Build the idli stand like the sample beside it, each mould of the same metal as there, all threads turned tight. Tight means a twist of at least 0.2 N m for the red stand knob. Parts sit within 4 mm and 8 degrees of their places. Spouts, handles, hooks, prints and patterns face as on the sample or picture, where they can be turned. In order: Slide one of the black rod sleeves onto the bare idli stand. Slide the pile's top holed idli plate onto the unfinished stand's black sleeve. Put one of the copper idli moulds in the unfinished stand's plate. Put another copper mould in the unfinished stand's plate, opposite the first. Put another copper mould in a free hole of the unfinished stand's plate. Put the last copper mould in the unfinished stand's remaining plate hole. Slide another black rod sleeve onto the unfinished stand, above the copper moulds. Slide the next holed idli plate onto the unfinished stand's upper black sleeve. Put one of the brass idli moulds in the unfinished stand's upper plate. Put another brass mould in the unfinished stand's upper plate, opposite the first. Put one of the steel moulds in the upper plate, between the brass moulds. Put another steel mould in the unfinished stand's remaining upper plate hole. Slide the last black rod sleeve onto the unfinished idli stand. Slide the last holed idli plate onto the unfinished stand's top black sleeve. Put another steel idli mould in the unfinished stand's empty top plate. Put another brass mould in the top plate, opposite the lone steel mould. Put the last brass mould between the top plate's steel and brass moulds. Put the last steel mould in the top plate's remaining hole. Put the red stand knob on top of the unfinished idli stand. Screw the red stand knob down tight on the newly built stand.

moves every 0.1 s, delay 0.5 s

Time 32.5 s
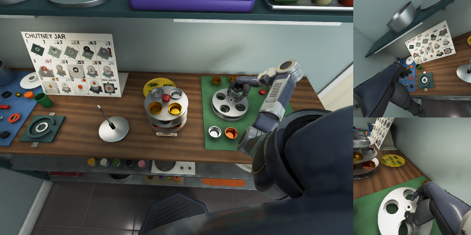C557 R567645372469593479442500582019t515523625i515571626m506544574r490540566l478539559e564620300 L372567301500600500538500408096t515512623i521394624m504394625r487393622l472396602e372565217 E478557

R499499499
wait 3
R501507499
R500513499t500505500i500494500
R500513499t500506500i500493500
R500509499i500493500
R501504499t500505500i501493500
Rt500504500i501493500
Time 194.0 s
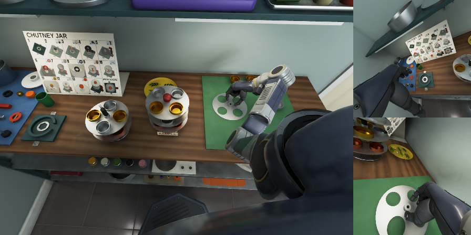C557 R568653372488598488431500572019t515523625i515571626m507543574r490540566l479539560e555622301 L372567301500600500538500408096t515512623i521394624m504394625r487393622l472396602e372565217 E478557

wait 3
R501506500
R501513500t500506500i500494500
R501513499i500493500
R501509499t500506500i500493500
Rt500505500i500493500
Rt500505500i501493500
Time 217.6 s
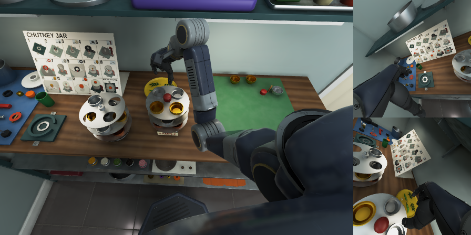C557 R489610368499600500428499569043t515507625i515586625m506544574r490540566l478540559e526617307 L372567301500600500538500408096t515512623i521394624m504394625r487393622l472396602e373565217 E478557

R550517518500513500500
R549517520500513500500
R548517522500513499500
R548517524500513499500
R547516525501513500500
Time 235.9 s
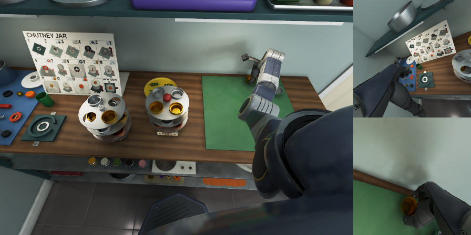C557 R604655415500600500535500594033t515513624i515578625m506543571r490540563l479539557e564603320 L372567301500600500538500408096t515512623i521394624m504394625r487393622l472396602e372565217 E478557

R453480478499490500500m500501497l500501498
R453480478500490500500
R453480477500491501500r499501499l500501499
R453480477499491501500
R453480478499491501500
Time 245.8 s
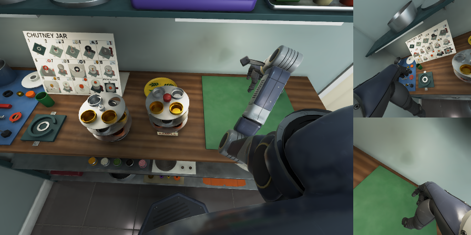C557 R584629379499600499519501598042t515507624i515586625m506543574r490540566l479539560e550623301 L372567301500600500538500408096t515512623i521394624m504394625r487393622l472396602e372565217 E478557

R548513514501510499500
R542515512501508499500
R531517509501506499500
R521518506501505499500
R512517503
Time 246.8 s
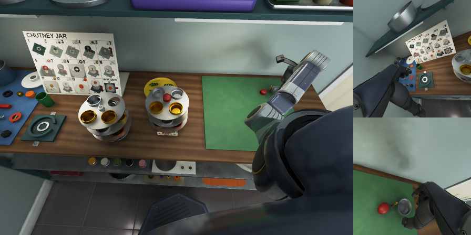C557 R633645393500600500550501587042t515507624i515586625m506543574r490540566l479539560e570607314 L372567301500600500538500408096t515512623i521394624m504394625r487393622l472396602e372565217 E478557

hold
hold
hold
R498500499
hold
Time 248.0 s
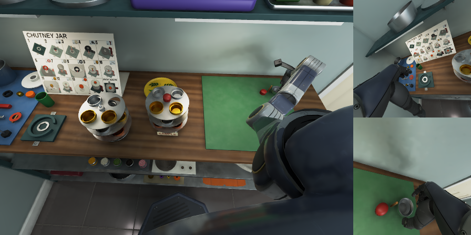C557 R634650394500600500551500586042t515507624i515586625m506543574r490540566l479539560e571607314 L372567301500600500538500408096t515512623i521394624m504394625r487393622l472396602e372565217 E478557

R500509500t500504500i500495500
R500504499t500504500i500495500
Rt500504500i500495500
Ri500495500
Rt500502500i500497500
Rt501507499i501493499m500500498r500500498l500501498
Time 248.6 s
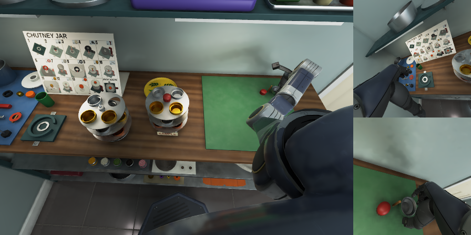C557 R634654394500600500551500586039t515509624i515583625m506543574r490540566l479539560e571607313 L372567301500600500538500408096t515512623i521394624m504394625r487393622l472396602e372565217 E478557

Rt500512499i501489499m500500497r500500497l501500497
R500498499m500500497r500500497l501501497
R500490499t500513499i501487498m500500497r500500497l501501497
R499479499m500500497r500500497
R498468498501499499500m500500497r500500497l500500498
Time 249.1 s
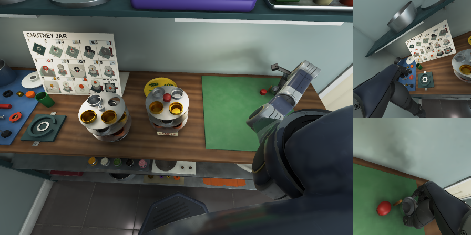C557 R634656394500600500551500586034t515512625i515578626m506543574r490540566l479539560e571607313 L372567301500600500538500408096t515512623i521394624m504394625r487393622l472396602e372565217 E478557

R497461496502499499500
R493455491504498498500m500500497r500500497l500500498
R488453486506497497500
R481467478510495495500m500500497r500501497l500501498
R475485472513493494500
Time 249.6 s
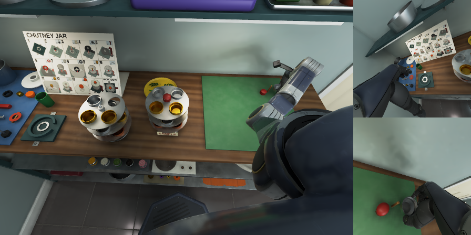C557 R634650394500600500551500586032t515513624i515577625m506544569r490540561l479540555e571607313 L372567301500600500538500408096t515512623i521394624m504394625r487393622l472396602e372565217 E478557

R468501469514491494500m500501498l500501498
R462507471512490495500m500501498r499501499
R455503477507490497500
R451494484503489499500
R449489489499489501500r500502499
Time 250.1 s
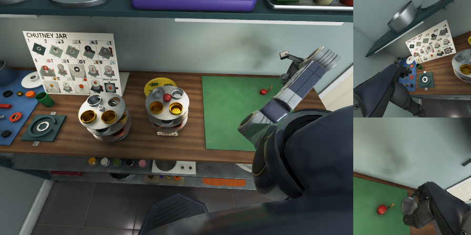C557 R628629387507599513545485588032t515513624i515577625m506544565r490541557l479541552e565613310 L372567301500600500538500408096t515512623i521394624m504394625r487393622l472396602e372565217 E478557

R448487492496490502500
R448485494495490502500
R449483495495490502500
R449482496495490501500
R449482497495489501500
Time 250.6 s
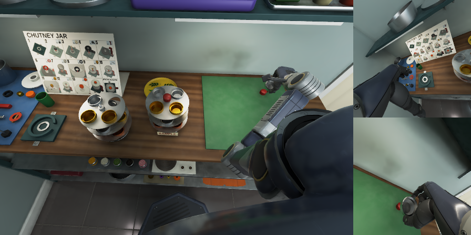C557 R605628376509595529526469591033t515513624i515577625m506545563r490542556l478542551e552628290 L372567301500600500538500408096t515512623i521394624m504394625r487393622l472396602e372565218 E478557

R449483497496489501500
R449484497497490501500
R449485497498490501500
R449485497499489500500
R448485497500489500500
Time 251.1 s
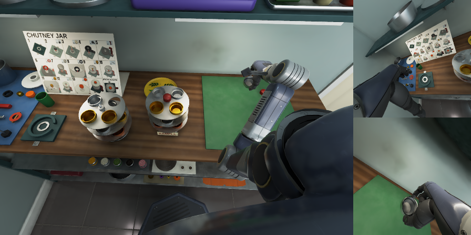C557 R576619373503597522509478597033t515513624i515577625m506545563r490543556l478542551e548629288 L372567301500600500538500408096t515512623i521394624m504394625r487393622l472396602e372565217 E478557

R448486497501489501500
R448488497502489501500
R449489496503489501500
R449489496503489502500
R448489496503489502500
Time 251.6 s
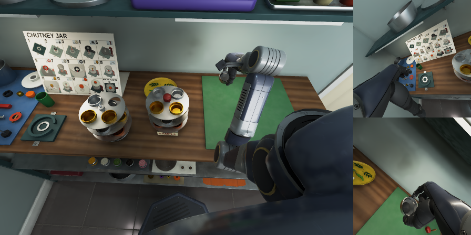C557 R548611372499598519490481598033t515513624i515577625m506545563r490543556l478542551e544627292 L372567301500600500538500408096t515512623i521394624m504394625r487393622l472396602e373565217 E478557

R448489495504489502500
R449489495505489502500
R449489495504489502500
R449489495504489503500
R449489494504489503500
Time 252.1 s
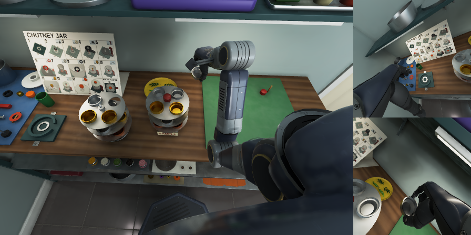C557 R518605370493597522471477593033t515513624i515577625m506545563r490543556l478542551e539626295 L372567301500600500538500408096t515512623i521394624m504394625r487393622l472396602e373565217 E478557

R449489494504489503500
R449488493504489503500
R450488493504489503500
R450487493503489502500
R450486493502489502500
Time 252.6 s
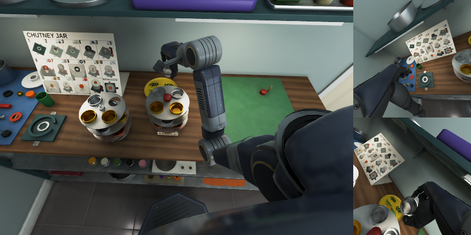C557 R489599368485595527453469583033t515513624i515577625m506545563r490543556l478542551e532624298 L372567301500600500538500408096t515512623i521394624m504394625r487393622l472396602e373565217 E478557

R451483492500489501500
R453481491498489499500
R461478486495491495500
R472478482492494490500
R485485479490496488500
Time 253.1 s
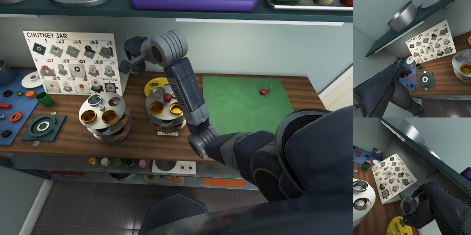C557 R460592365475593528438462569033t515513624i515577625m506545563r490543556l478542551e524619302 L372567301500600500538500408096t515512623i521394624m504394625r487393622l472396602e373565217 E478557

R494497479489498487500
R498520482490499488500
R498540485492499491500
R500547491495499494500
R501544495497500497500
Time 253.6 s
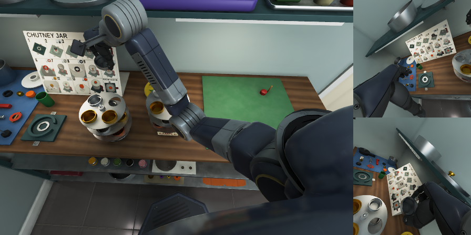C557 R439582357482597516425476561033t515513624i515577625m506545563r490543555l478542551e510604311 L372567301500600500538500408096t515512623i521394624m504394625r487393622l472396602e373565217 E478557

R501537497
R501529498500500500500
R501520499
R502515499500500500500
R502510499
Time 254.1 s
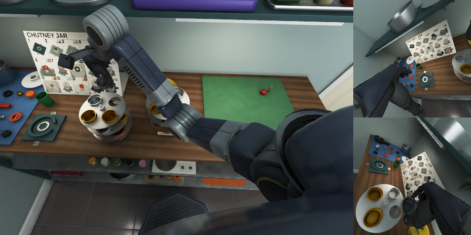C557 R438599349499600501421499562033t515513624i515577625m506545563r490543555l478542551e506603310 L372567301500600500538500408096t515512623i521394624m504394625r487393622l472396602e373565217 E478557

R501505500
hold
R502500499
hold
hold
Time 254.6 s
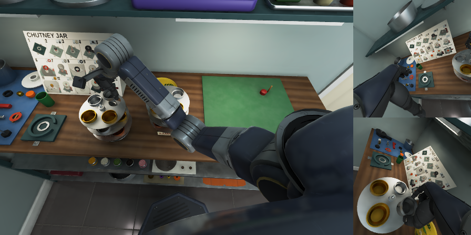C557 R438612348500600500421500562033t515513624i515577625m506545563r490543556l478542551e511611305 L372567301500600500538500408096t515512623i521394624m504394625r487393622l472396602e373565217 E478557

hold
hold
R502499500
R503499500
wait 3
R500506500
R499513500
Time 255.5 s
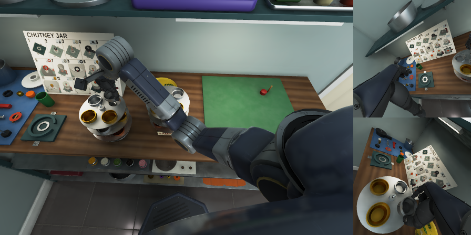C557 R438613348500600500421500562033t515513624i515577625m506545563r490543555l478542551e511611305 L372567301500600500538500408096t515512623i521394624m504394625r487393622l472396602e373565217 E478557

R500515500
R500514500
R501511500
R502507499t500510499i501491499
R502504499t500503500i500497500
R501502499t500499500i500501500
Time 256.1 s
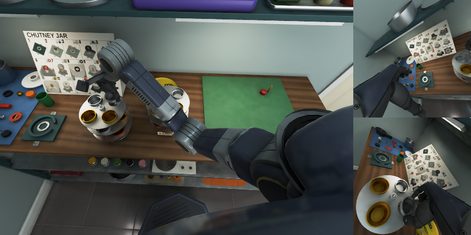C557 R438616349500600500421500562033t515513624i515577625m506545563r490543555l478542551e512613304 L372567301500600500538500408096t515512623i521394624m504394625r487393622l472396602e373565217 E478557

Rt500498500i500502500
Rt500497500i500503500
Rt500496500i500504500
Ri500505500m500499505r500498504l500499504
Rt500499500m500498507l500499503
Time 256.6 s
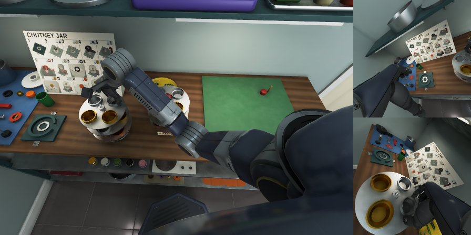C557 R438621349500600500421500562033t515513624i515578626m506545563r490543555l478542551e514615302 L372567301500600500538500408096t515512623i521394624m504394625r487393622l472396602e373565217 E478557

R502496499m500499507r500498507l501498505
R502489499m500500506r500500504l500499503
R501481500t500501500m500501504r500500504l500500503
R501476500m500501503l500500503
R501475499r500500502l501500502
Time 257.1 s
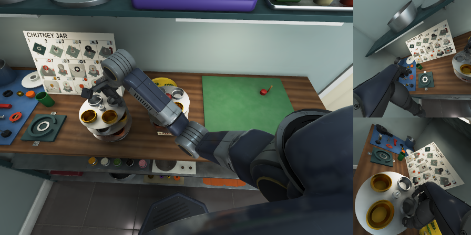C557 R437622349500600500421500562041t515508625i515584626m506544566r490542558l478541553e514615302 L372567301500600500538500408096t515512623i521394624m504394625r487393622l472396602e373565217 E478557

R501478499m500500501r500500502
R502483499l501500501
R502488500r500499501
R502493500
R501497499
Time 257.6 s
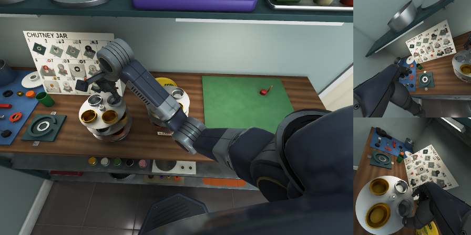C557 R438613349500600500421500562041t515509625i515585626m506544574r490541564l478540558e512612304 L372567301500600500538500408096t515512623i521394624m504394625r487393622l472396602e373565217 E478557

R501499499
hold
hold
Rt500499500i501501500m500500501
Rt500495501i502507501m499501512
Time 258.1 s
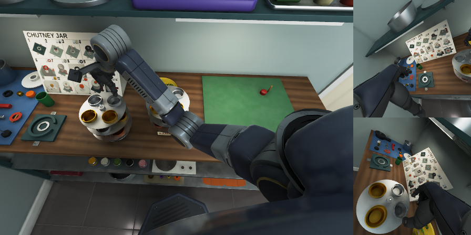C557 R438607349500600500421500562040t515509625i515585626m506544574r490540566l479539559e509608307 L372567301500600500538500408096t515512623i521394624m504394625r487393622l472396602e373565217 E478557

Rt500488501i505512501m499509532
Rt500483499i506517499m499537546
Rt500485498i507513498m501559536
Rm501545516
Rt500496499m501528501
hold
Rm500506500
hold
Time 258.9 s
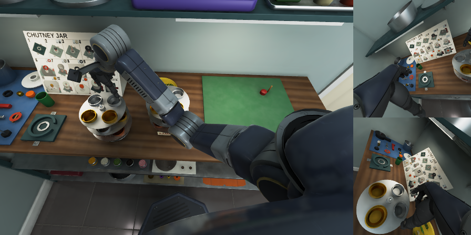C557 R437607349500600500421500562065t515496625i520598626m505555609r490540566l479539559e509608307 L372567301500600500538500408096t515512623i521394624m504394625r487393622l472396602e373565217 E478557

R502496499t500506501i500493501m500492500
R504488500t500512501i500488501m500488500
R509480501t500514501i500487500m500488500
R519477504t500513500i500489500m500488500
R530480507t500513500i500489500m500488500
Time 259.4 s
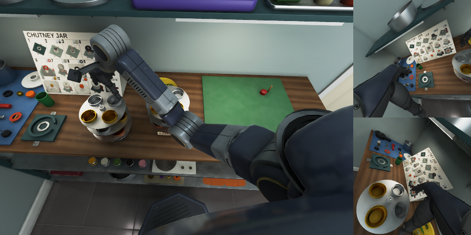C557 R437607349500600500421500562096t515488623i524605624m506606625r490540566l479539559e509608307 L372567301500600500538500408096t515512623i521394624m504394625r487393622l472396602e373565217 E478557

R542487510t500513500i500488500m500488500
R550496511t500511500i500489500m500488500
R553504512t500504500i499500500m500498500
R552508512t500499500i500498500m500498500
R551510512t500499500m500499500
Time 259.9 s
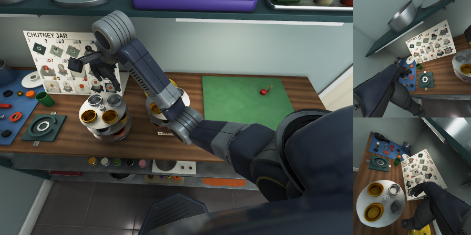C557 R443599350500600500421500562069t515505624i524588626m506589625r490540566l479539559e509605309 L372567301500600500538500408096t515512623i521394624m504394625r487393622l472396602e373565217 E478557

R551512512t500505499i500494499m500495499r500500499l500500499
R551514511t500501500i500499500m500499500r499500500l500500501
R550515511t500506500i500497500m500497500r500500499l500499500
R549516512t500500501i500501500m500499500r500500501l500500501
R549518512t500504500i500498500m500498500r501500500
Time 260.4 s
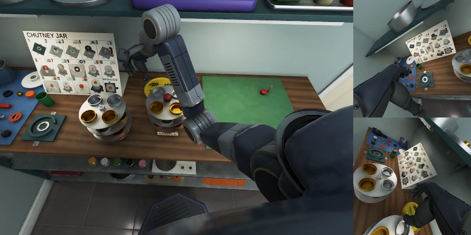C557 R469599357499600500421499562049t515515624i524578626m506579625r490540566l479539559e519610311 L372567301500600500538500408096t515512623i521394624m504394625r487393622l472396602e373565217 E478557

R549519511t500499500i500501500m500501500
R548521511m500501500
R547522511r499500500
R547522511
R547523510
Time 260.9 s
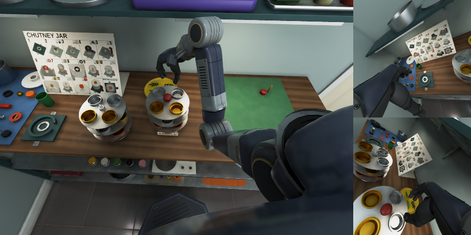C557 R496607363499600500421499562041t515519625i524575625m506575625r490540566l479539560e532617308 L372567301500600500538500408096t515512623i521394624m504394625r487393622l472396602e373565217 E478557

R547523510
R547523511
R547523511
R546523511
R546522511
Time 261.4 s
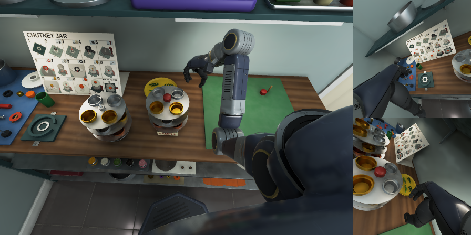C557 R521619370499600500421500562042t515518624i524575625m506576625r490540566l479539560e543622303 L372567301500600500538500408096t515512623i521394624m504394625r487393622l472396602e373565217 E478557

R547522510500500499500
R545522510
R541520509
R535517508
R528513506
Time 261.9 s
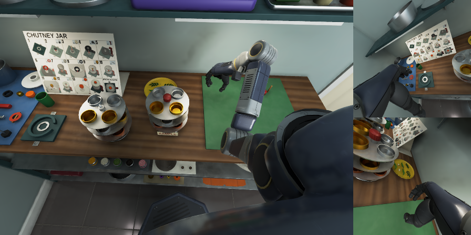C557 R546632376499600500421499562042t515518624i524575625m506576625r490540566l479539560e550622302 L372567301500600500538500408096t515512623i521394624m504394625r487393622l472396602e373565217 E478557

R521511504
R515508502
R510507501
R505505501
R502503500
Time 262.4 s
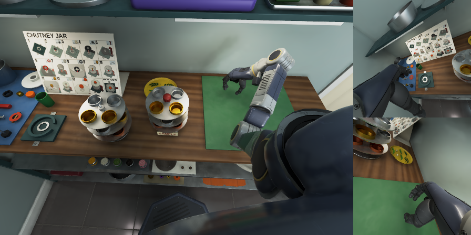C557 R568643381500600499421500562042t515518624i524575625m506576625r490540566l479539560e558619305 L372567301500600500538500408096t515512623i521394624m504394625r487393622l472396602e372565217 E478557

hold
hold
hold
hold
hold
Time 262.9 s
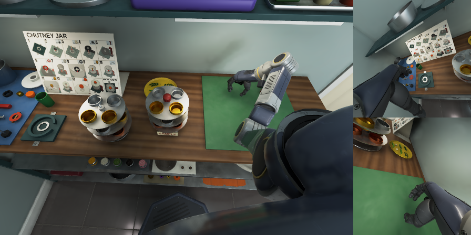C557 R574648383500600500421500562042t515518624i524575625m506576625r490540566l479539560e562617306 L372567301500600500538500408096t515512623i521394624m504394625r487393622l472396602e372565217 E478557

R499500499
hold
R499499499
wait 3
B497495500
B492483500
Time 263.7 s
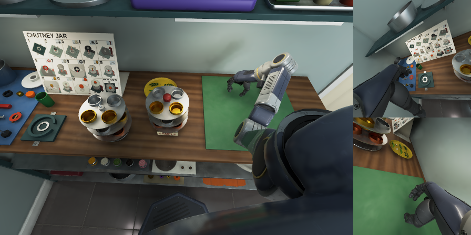C557 R574648383500600500421500562042t515518624i524575625m506576625r490540566l479539560e562617306 L372567301500600500538500408096t515512623i521394624m504394625r487393622l472396602e372565217 E478557

B486469500
B480458500
B476451500
B475448500
B476450501
B479456501
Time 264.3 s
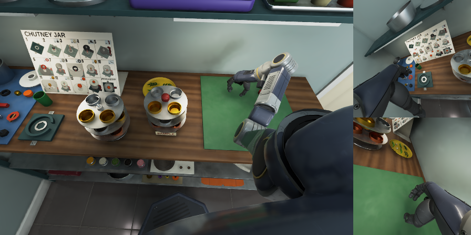C557 R575647383501600500421501562042t515518624i524575625m506576625r490540566l479539560e563617306 L373568301501600500538500408096t515512623i521394624m504394625r487393622l472396602e373565217 E478557

B484466500
B490478500
B496491500
hold
hold
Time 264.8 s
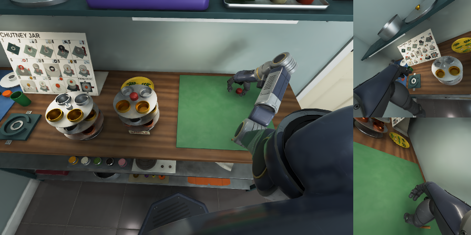C557 R573648383500600500421500562042t515518624i524575625m506576625r490540566l479539560e557617306 L372566301500600500538500408096t515512623i521394624m504394625r487393622l472396602e368565217 E478557

hold
hold
hold
hold
hold
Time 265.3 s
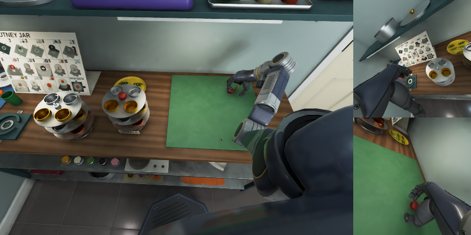C557 R573648383500600500421500562042t515518624i524575625m506576625r490540566l479539560e561617306 L371567301500600500538500408096t515512623i521394624m504394625r487393622l472396602e372565217 E478557

hold
hold
R500501505
R501502513
R501504519
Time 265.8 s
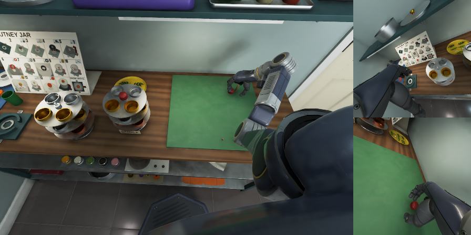C557 R574648383500600500421500562042t515518624i524575625m506576625r490540566l479539560e561617306 L372567301500600500538500408096t515512623i521394624m504394625r487393622l472396602e372565217 E478557

R501506521
R501506519
R501506516501500500500
R500505510
R500504504
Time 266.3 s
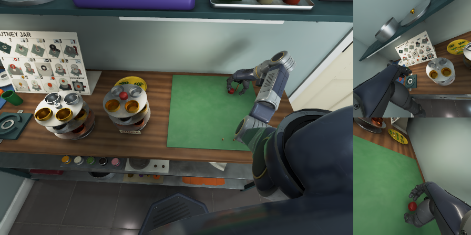C557 R574649387500600500421500562042t515518624i524575625m506576625r490540566l479539560e562616308 L372567301500600500538500408096t515512623i521394624m504394625r487393622l472396602e372565217 E478557

R501502501
hold
hold
R500499499
R500501499
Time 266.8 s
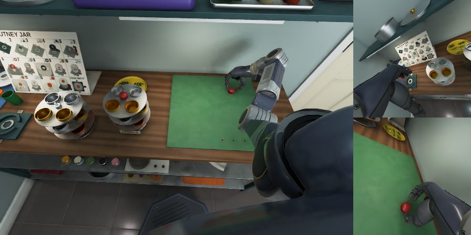C557 R574652396500600500421500561042t515518624i524575625m506576625r490540566l479539560e564609314 L372567301500600500538500408096t515512623i521394624m504394625r487393622l472396602e372565217 E478557

R500508499
R500514499t500504500i500496500m500496500
R500514499t500505500i500495500m500495500
R500510499t500505500i500495500m500495500
R500505499t500504500i500495500m500495500
R500501499t500504500i500495500m500495500
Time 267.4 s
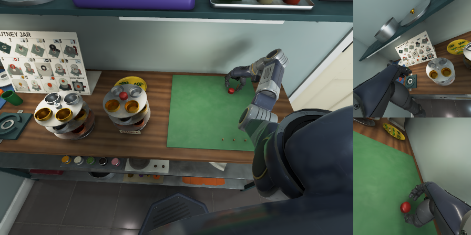C557 R574653396500600500421500562042t515518624i524575625m506576625r490540566l479539560e564609315 L372567301500600500538500408096t515512623i521394624m504394625r487393622l472396602e372565217 E478557

Rt500504500i500495500m500495500
Rt500499500i500497500m500495500
Rt500504499m500499499l500500499
Rt501511498i499497499m500498499r500501498l500500498
Rt501517496i499495498m500496498r500500497l501500497
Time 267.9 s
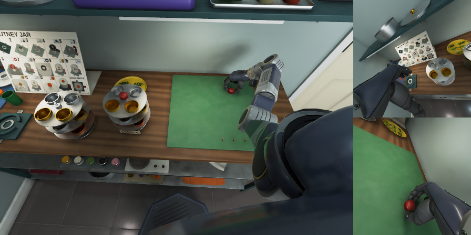C557 R574659396500600500421500562029t515524624i524569625m506569625r490540566l479539560e564609314 L372567301500600500538500408096t515512623i521394624m504394625r487393622l472396602e372565217 E478557

Ri499494498m500494498
R500495499t501515496i499492498m500492497r500500497l501501497
R500487498r500500497
R500482492l500500498
R499483481r500501497l500500498
R499487474
